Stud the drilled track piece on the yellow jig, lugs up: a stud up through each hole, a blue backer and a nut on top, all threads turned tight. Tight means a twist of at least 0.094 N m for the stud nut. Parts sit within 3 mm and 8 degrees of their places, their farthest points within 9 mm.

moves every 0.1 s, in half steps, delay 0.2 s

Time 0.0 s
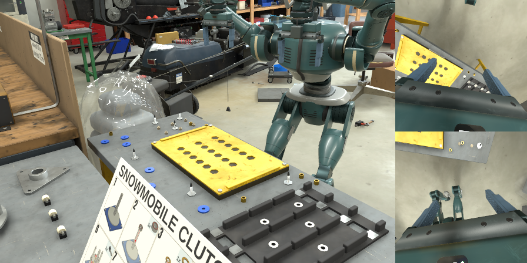C523 R519565627500600499419500559110e513527700 L578566540500600500581500441110e649525563

hold
R500494500 L500494500
R500480500e500482500 L500480500e500482500
R500464500e500464500 L500464500e500464500
R500452500e500454500 L500452500e498454501
R500450500e502454499 L500450500e498456501
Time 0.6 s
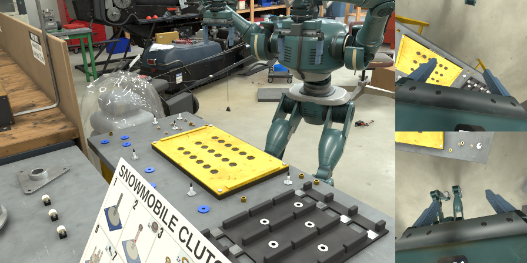C523 R519562626500600499419500559110e513526700 L578563540500600500581500441110e649524563

R500452500e502456499 L500454500e498456501
R500462500e498460501 L500462500e502458499
R500478500e496468502 L500476500e503466496
hold
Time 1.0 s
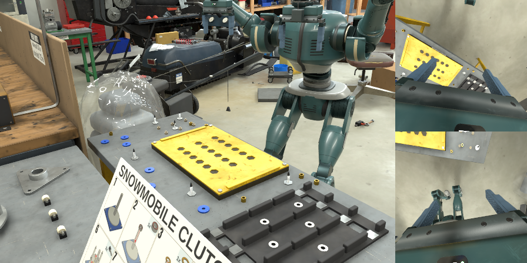C523 R519553627500600500419500559110e513516700 L578554540500600500581500441110e648514563

R500500500 L500502500
hold
hold
hold
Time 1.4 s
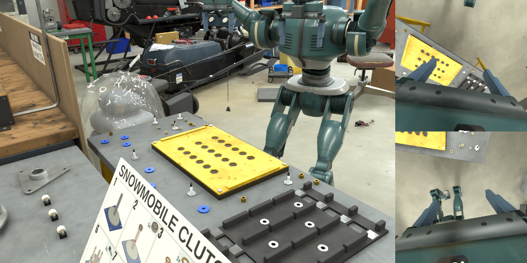C523 R519551627500600500419500559110e513512700 L578551540500600500581500441110e649510563

B503500498
B511500491
B524500481
B537500471
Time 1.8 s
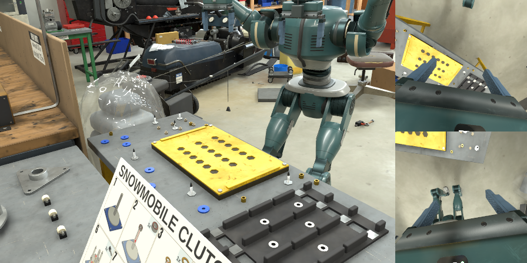C523 R518550627500600499420500559110e513512700 L578551540499600500581500441110e648510563

B548500463
B556500457
B561500452
B565499449
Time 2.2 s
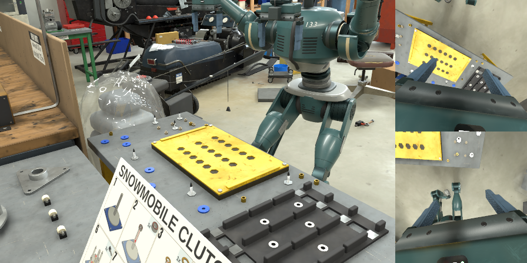C523 R505550623500600499425500566110e508512697 L556551532499600500575500434110e632510550

B566499449
B564499451
B558499454
B551499459
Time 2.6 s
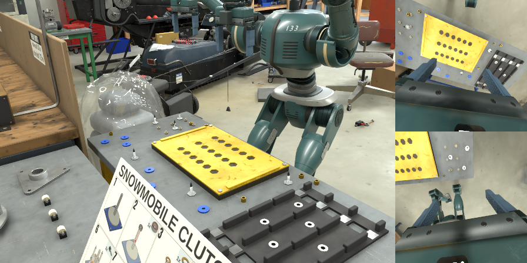C523 R483550620500600499436500577110e497512693 L520551522500600500564500423110e599510529

B542499466
B531500476
B519500485
hold
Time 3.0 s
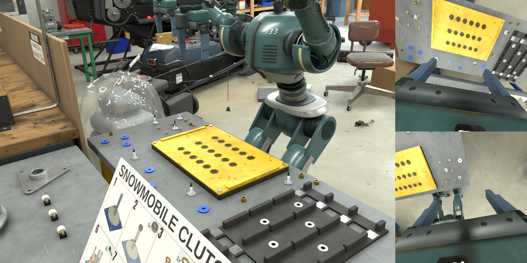C523 R466550621500600499445501584110e487512691 L492552519500600500555500417110e568510516

hold
hold
hold
hold
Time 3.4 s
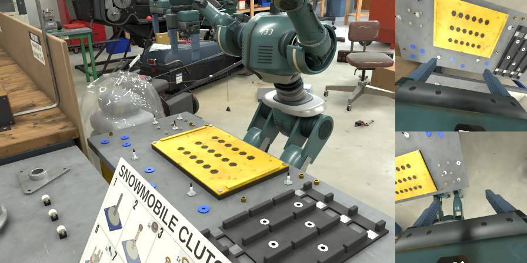C523 R464550621500600499446500584110e485512691 L488551519500600500554500416110e562510514

hold
hold
R500508500500500500460 L505508497501500502460
R502522499498500501460e488518508 L514516491501500502460
R506546499498500501460e479532512 L535532476501498502460
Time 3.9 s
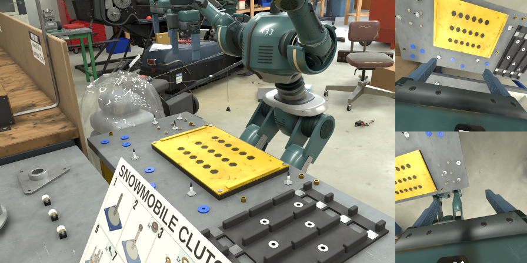C523 R464550621500600499446500584110e485512691 L488551519500600500554500416110e562510514

R509570500500500500460 L553548463500496500460
R512584501500500500460e478542515 L568556453500496500460
R513588500500500500460e478548513 L574558451500496500461
R513590500500500500460e481542511 L577558452500494500500
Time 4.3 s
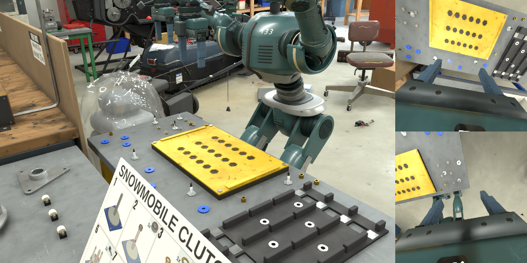C523 R465559621499600499446501584082e482517693 L495558514498600500555501416083e570511508

R513588500500500500460e486532509 L577558449e577544452
R514590502e488528508 L578558446500496500500e577552453
R514590502e483538506 L577560449500496500500e576560456
R513590500e479544503 L576560450500494500500e576564463
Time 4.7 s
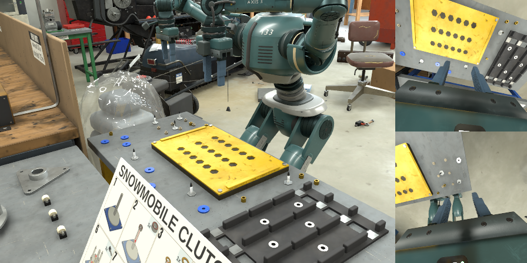C523 R468578621499600499446500584046e478526696 L510570504498600500558501418047e586518497

R513590500e482538500 L576558450
R513588500e482540500 L577558449501496497500
R514588502e480544496 L577558449501494497500e573568486
R512590503e482542495 L577558447500494500500
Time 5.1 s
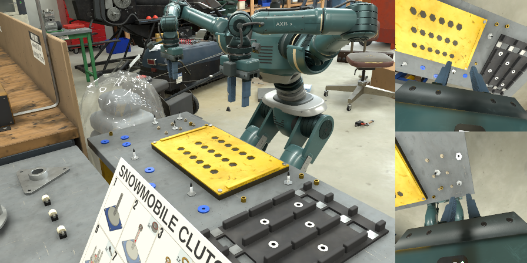C523 R470598621499600499447500585024e474534696 L527583493498600500560501420044e603531490

R513590500e482546495 L577560447500494500500
R513586500 L577558449
R512580501 L577558449499496498500
R507560501 L577560447499494498500
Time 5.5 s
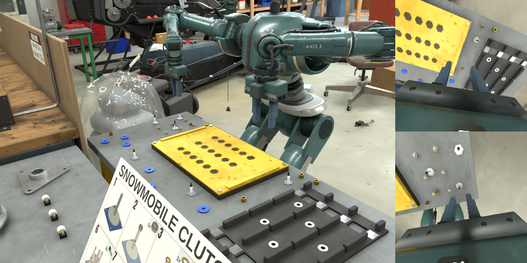C523 R473614621499600499447500585024e470543694 L541594483498600500563502423044e619545488

R503538501e494522496 L577560447500494500500
R500518500e497518504 L575558448500496500500
R500506500e499514503 L572556452498496501500
R499502498e499508503 L559552460
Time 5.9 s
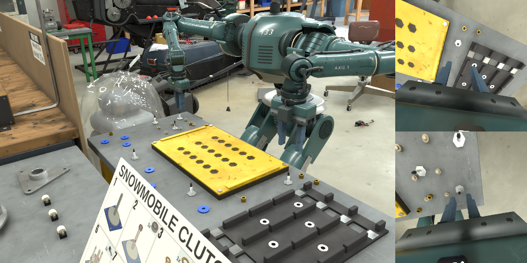C523 R475629621499600499447500585024e468549692 L557607472499600500566501425044e632557492

R500502500 L541542471499496498500
R500502500 L522524485
L508510494
hold
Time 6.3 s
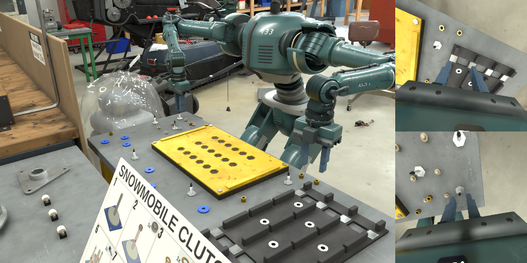C523 R475631621499600499447500585024e468551692 L572619462498600500568501427044e640564496

hold
hold
R499500498
R496502495499500498500
R494508492
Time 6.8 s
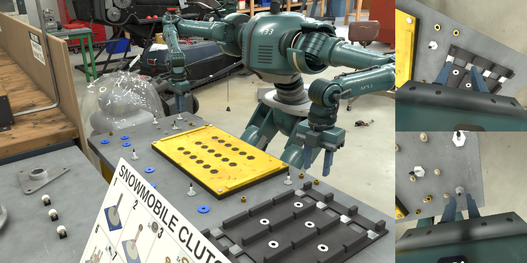C523 R475631621499600499447500585024e468551692 L573620461499600500569501427044e640564496

R494518492
R496530495
R497536499
R500528500
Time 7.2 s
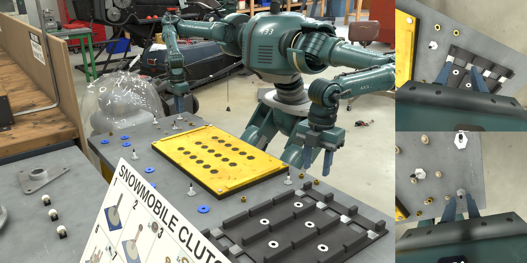C523 R474633620500600499447501585024e467552691 L573620461499600500569501427044e640564496

R500518500
hold
hold
hold
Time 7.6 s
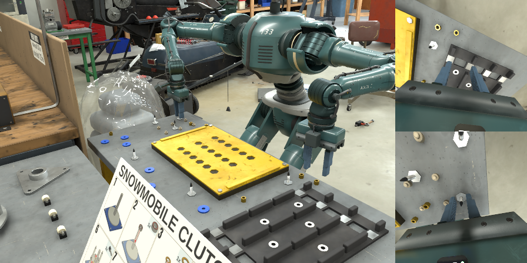C523 R473639620500600499447501585024e466554689 L573620461499600500569501427044e640564496

R500500500500500500476
hold
hold
hold
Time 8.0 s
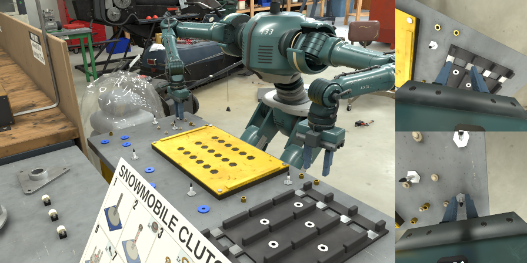C523 R473639620500600499447501585019e466555689 L573620461499600500569501427044e640564496

hold
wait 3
R503488496
R507474488500502500500
R520458464501504502500
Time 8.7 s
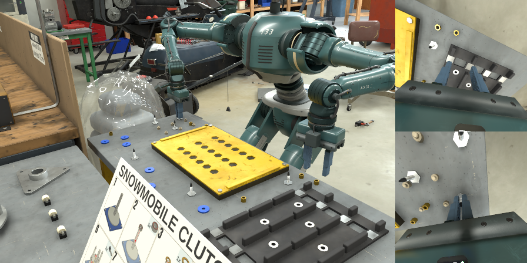C523 R473639620500600499447501585006e466555689 L573620461499600500569501427044e640564496

R534452441500508500500e482472440
R545464423500512500500e477472411 Le504496498
R551482413500514500500e478482395
R553496408500514500500e483494384
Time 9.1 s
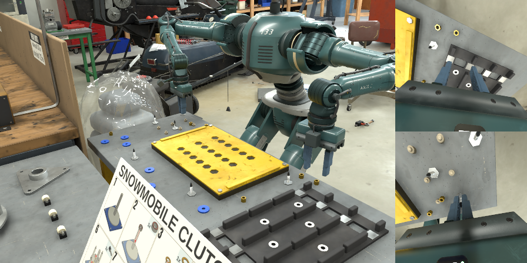C523 R478630611500600499450501587006e464551682 L573620461499600500569501427044e640564496

R554498405499514498500e492500384
R554500405499514498500e500504386
R555500407500516500500e508506389
R555500407498516501500e517506394
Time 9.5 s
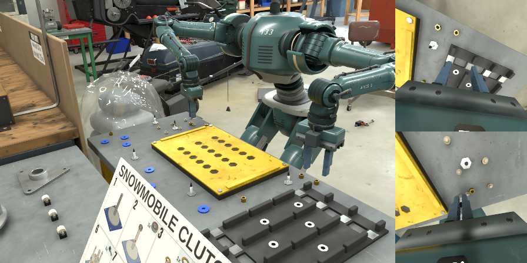C523 R490629591500600500460500592006e460548658 L573620461499600500569501427044e640563496

R554498405498514501500e525508396
R555500407500514500500e534508397
R553500408500514500500e539508403
R552500406497514499500e544510412
